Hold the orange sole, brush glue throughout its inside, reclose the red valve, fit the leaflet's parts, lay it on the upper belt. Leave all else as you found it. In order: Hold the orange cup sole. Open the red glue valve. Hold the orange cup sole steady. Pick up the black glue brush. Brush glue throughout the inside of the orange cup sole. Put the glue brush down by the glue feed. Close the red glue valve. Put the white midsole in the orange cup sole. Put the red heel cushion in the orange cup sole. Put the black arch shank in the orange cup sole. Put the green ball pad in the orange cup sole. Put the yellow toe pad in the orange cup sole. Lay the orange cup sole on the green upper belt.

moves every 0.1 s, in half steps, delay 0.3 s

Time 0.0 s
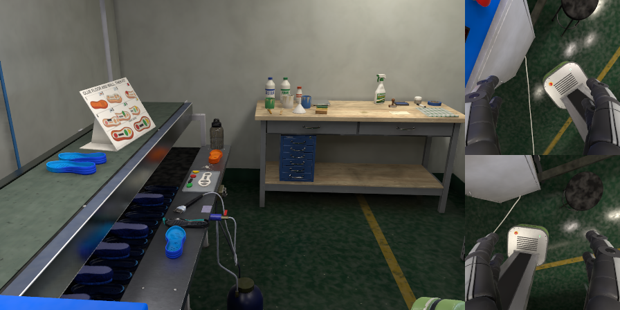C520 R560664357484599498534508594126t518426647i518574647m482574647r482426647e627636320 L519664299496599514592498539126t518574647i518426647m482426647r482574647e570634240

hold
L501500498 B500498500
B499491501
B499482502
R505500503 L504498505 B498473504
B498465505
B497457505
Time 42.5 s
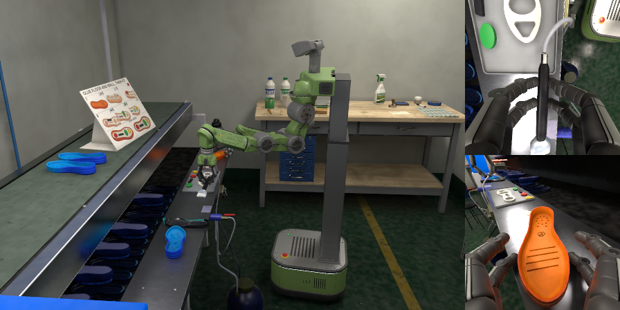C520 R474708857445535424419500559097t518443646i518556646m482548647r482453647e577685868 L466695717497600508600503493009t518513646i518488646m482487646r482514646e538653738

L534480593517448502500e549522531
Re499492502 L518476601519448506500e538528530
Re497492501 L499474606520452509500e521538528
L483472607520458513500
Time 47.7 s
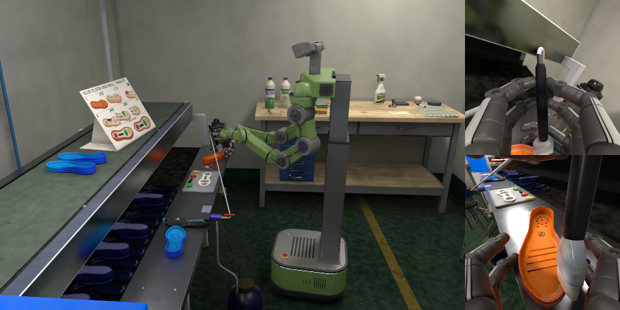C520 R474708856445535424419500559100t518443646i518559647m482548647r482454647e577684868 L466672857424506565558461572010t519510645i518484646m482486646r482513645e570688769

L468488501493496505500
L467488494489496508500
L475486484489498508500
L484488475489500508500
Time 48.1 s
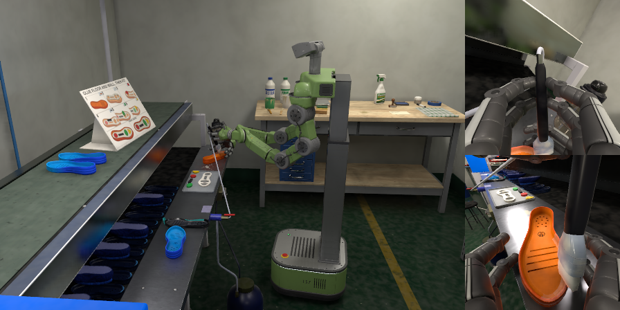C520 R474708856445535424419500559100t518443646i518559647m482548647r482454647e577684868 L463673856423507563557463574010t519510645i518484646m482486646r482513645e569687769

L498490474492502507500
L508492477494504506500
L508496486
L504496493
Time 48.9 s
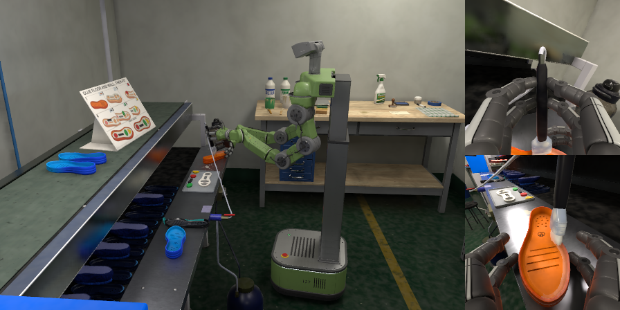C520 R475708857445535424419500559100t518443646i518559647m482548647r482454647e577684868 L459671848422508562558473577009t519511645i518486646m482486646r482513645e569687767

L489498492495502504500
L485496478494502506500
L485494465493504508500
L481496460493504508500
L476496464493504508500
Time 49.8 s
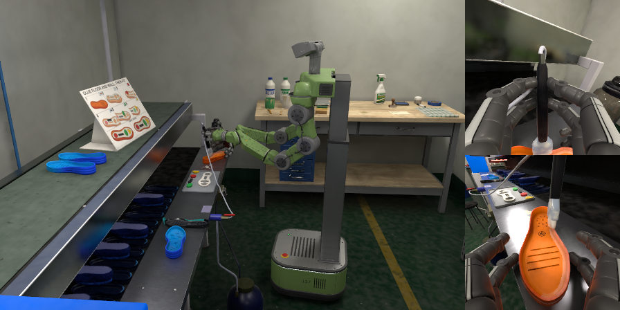C520 R475708857445535424419500559100t518443646i518559647m482548647r482454647e577684868 L454670840423507564562482577009t519512645i518487646m482486645r482514645e567688765

L504496472492510507500
L508496481496506503500
L501498503500500500500
L492498523505494498500
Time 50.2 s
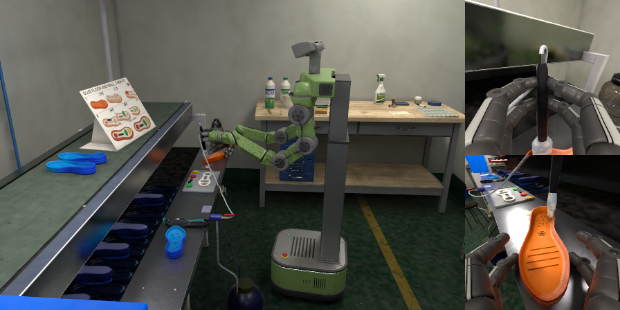C520 R475708857445535424419500559100t518443646i518559647m482548647r482454647e577684868 L450670835426508567566493575009t519512645i518487645m482486645r482514645e564689764

L498500529510490494500
L512500527514488492500
L527502526515492490500
L530500528514496492500
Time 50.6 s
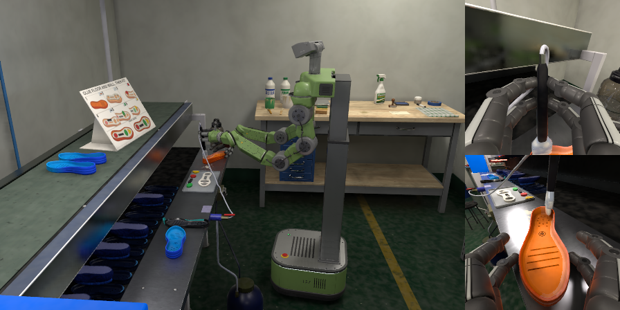C520 R475708857445535424419500559100t518443646i518559647m482548647r482454647e577684868 L450670835426508567567494574009t519512645i518487645m482487645r482514645e564688764

L528500531510496494500
L525500534507496495500
L522502539507496495500
L516500538507496495500
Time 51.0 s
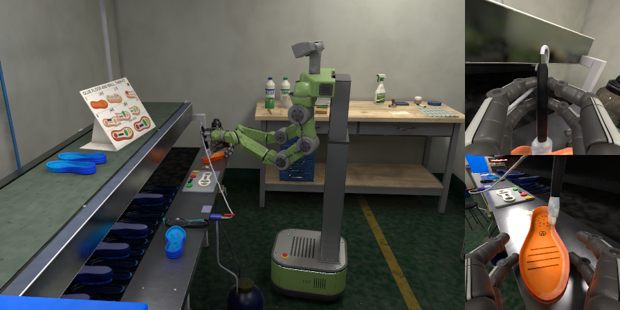C520 R475708857445535424419500559100t518443646i518559647m482548647r482454647e577684868 L454670841423507563562482577009t519512645i518487645m482486645r482514645e567688765

L505496512503498499500
L493494483498504504500
L484494466494506506500
L479496463493504508500
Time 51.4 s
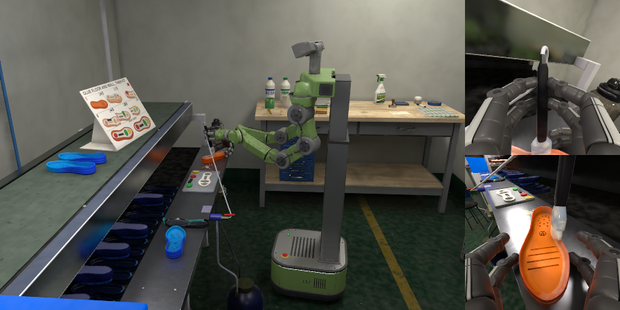C520 R475708857445535424419500559100t518443646i518559647m482548647r482454647e577684868 L458671848421507561558476578009t518512645i518487645m482486645r482514645e568687767

Ri500501500 L473496465492502507500
Rr500502500 L472496469492504507500
L471494473488506509500
Ri500501500r500503500 L475496475486508513500
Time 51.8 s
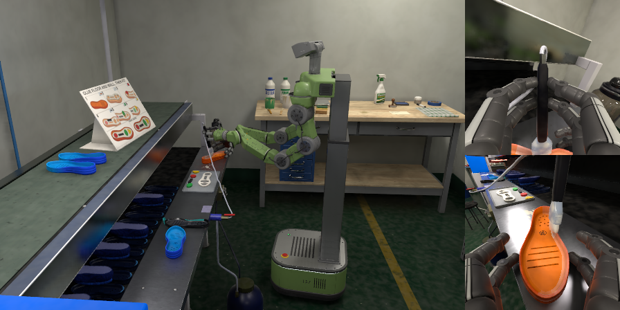C520 R475708857445535424419500559100t518443646i518559647m482548647r482454647e577684868 L455671843422507563561480577009t519512645i518487645m482487645r482514646e568687766

L488496473487510511500
Ri500501500 L503498470490510506500
Ri500501500 L519498478495508502500
L525498491496506498500
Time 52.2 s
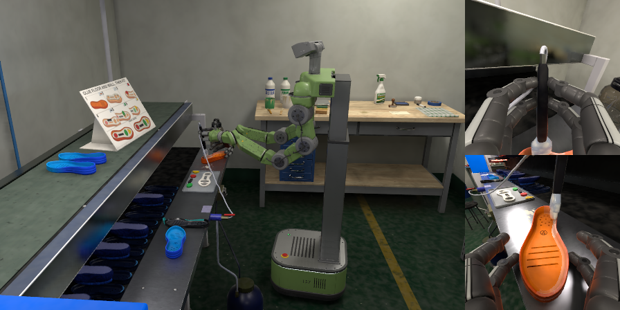C520 R475708857445535424419500559101t518443646i518560647m482548647r482455647e577684868 L449670838425507565565490576009t519512645i518487645m482487645r482514646e564688766

Ri500501500 L519498499
Ri500501500
hold
hold
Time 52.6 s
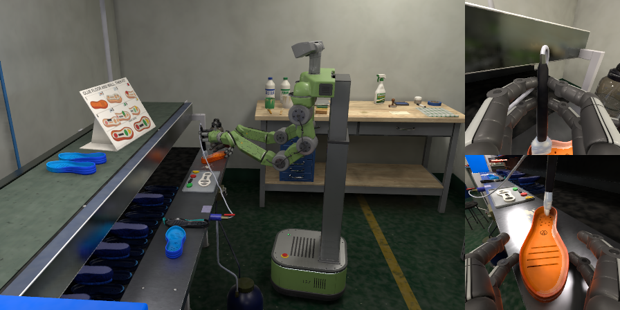C520 R475708857445535424419500559102t518443646i518561647m482548647r482455647e577684868 L452670834429509569569495572009t519512645i518487645m482487645r482514646e565688763

L503498499
hold
L504498497
L504500497
hold
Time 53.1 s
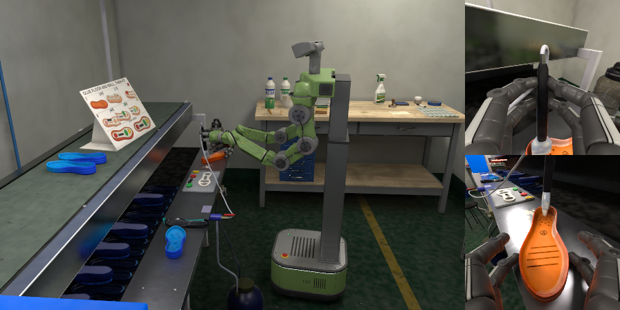C520 R475708857445535424419500559102t518443646i518561647m482548647r482455647e577684868 L452670834429510570569495572009t519512645i518487645m482487645r482514646e565688763

hold
hold
L489498496500508500500
L478498490498514499500
L490496485499514497500
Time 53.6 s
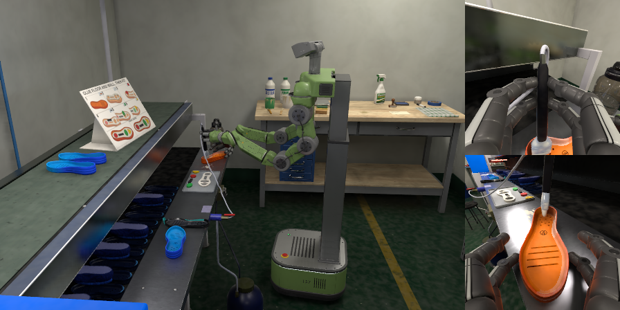C520 R475708857445535424419500559102t518443646i518561647m482548647r482455647e577684868 L453670834429510570569495572009t519512645i518487645m482487645r482514646e566688763

L515498485498510495500
L533498490502506492500
L536498497507504490500
L534500509513502489500
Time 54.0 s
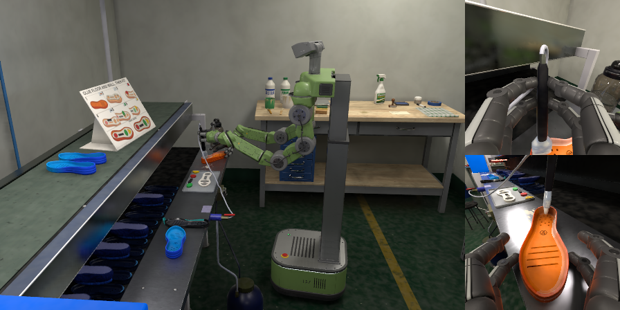C520 R474708857445535424419500559103t518443646i518561647m482548647r482455647e577684868 L450670832434511574574495567009t519512645i518487645m482487645r482514646e561688763

L531502519513500489500
L529502527510500490500
Ri500501500 L528500529508502493500
L514498512504502497500
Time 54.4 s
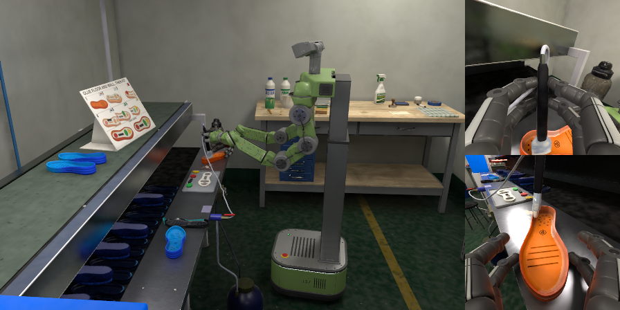C520 R475708857445535424419500559103t518443646i518561647m482548647r482455647e577684868 L457670832437511577576486564009t519512645i518487645m482486645r482514646e566688762

Rm500497500 L498498492499500502500
L484498475495500504500
L478498470492500507500
L476496473488500509500
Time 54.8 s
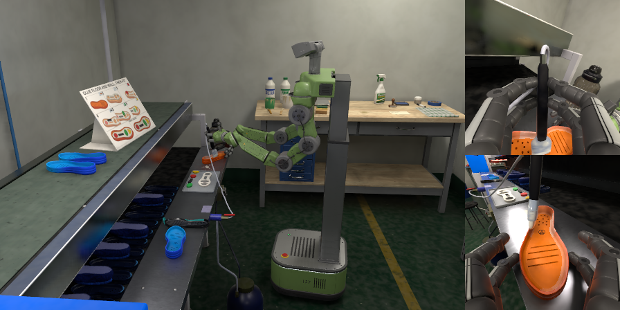C520 R475708857445535424419500559103t518443646i518562647m482548647r482455647e577684868 L461671837438510578575479563009t519512645i518487645m482487645r482514646e568689762

L475494479484498512500
L471496491487498511500
L470496500493496508500
L488498500498498504500
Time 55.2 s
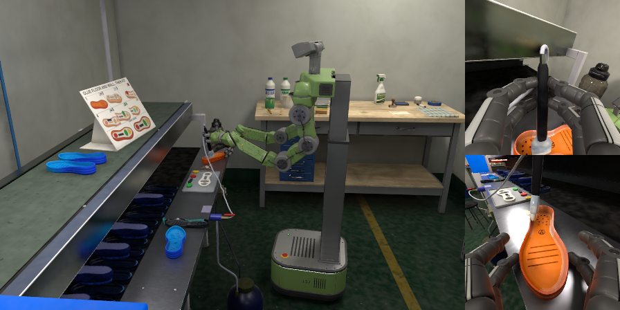C520 R475708857445535424419500559103t518443646i518562647m482547647r482455647e577684868 L457670832437511577576486564009t519512645i518487645m482487645r482514646e566688762

L508498498
L525498495502502496500
L533500498507502492500
L533500506513502489500
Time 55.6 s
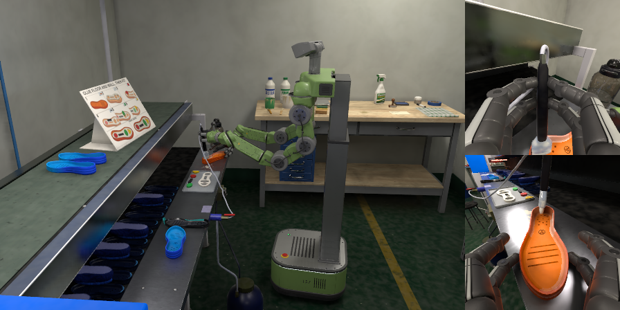C520 R474708857445535424419500559103t518443646i518562647m482547647r482455647e577684868 L452670831436512575575494565009t519512645i518487645m482487645r482514646e562688762

L532502517515502485500
L529500527513502489500
L527500530508502493500
L516500529505500496500
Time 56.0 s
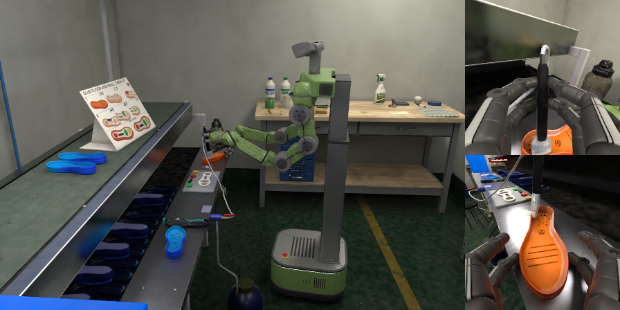C520 R475708857445535424419500559103t518443646i518562647m482547647r482455647e577684868 L457670831437512577576488564009t519512645i518487645m482486645r482514646e566688761

L502498526504500497500
L497498514
L500500504
hold
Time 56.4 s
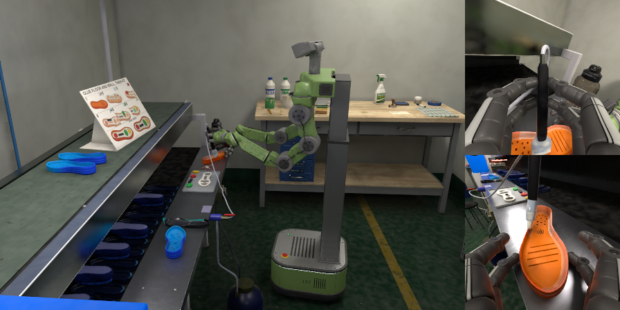C520 R475708857445535424419500559103t518443646i518562647m482547647r482455647e577684868 L462671837438510578575479563009t519512645i518487645m482487645r482514646e569689762

L503498499
hold
L502498496500498500500
L506498485500490500500
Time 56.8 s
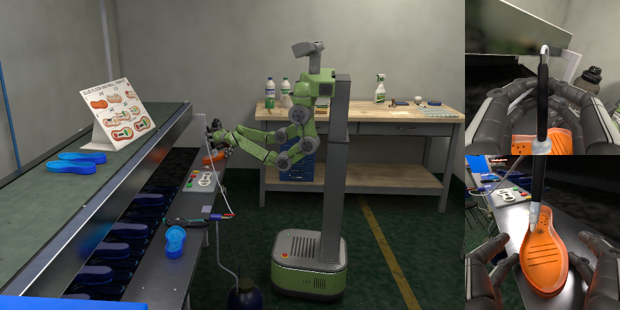C520 R475708857445535424419500559103t518443646i518562647m482547647r482455647e577684868 L461671839438510578575478562009t519512645i518487645m482487645r482514646e568689763

L512498477500484500500
L522498494504486497500
L529500518507494495500
L534502530510498494500
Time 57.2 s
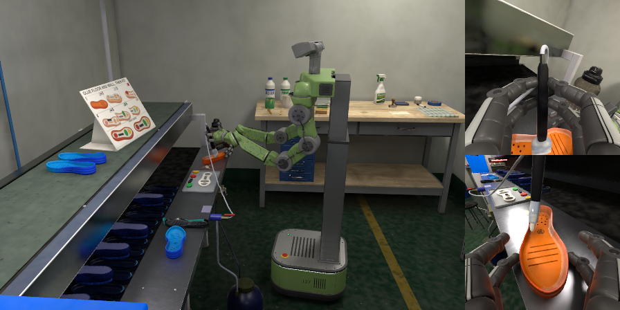C520 R474708857445535424419500559103t518443646i518562647m482547647r482455647e577684868 L461671838436510576573478564009t519512645i518487645m482487645r482514646e569689762

L535502528511500492500
L534500525509500491500
L533500527509498491500
L526502532508496493500
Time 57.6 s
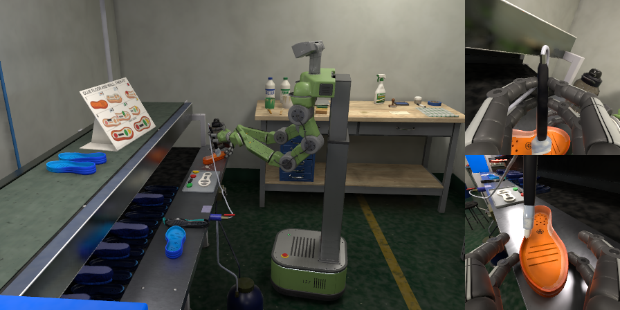C520 R475708857445535424419500559103t518443646i518562647m482546647r482455647e577684868 L466671840432509572568473568009t519512645i518487645m482486645r482514646e575689761

L516502538507496492500
L509504539504496493500
L503504536503496495500
L501496523
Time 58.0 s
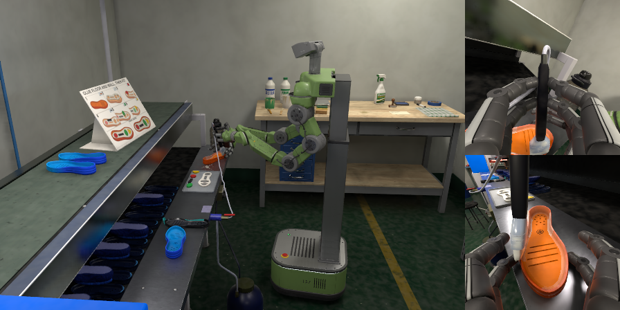C520 R475708857445535424419500559103t518443646i518562647m482546647r482455647e577684868 L472671846431507572565465567009t518513646i518488645m482486646r482513645e578688760

L501496507
L504496489502502501500
L502496476499504502500
L495496463495506504500
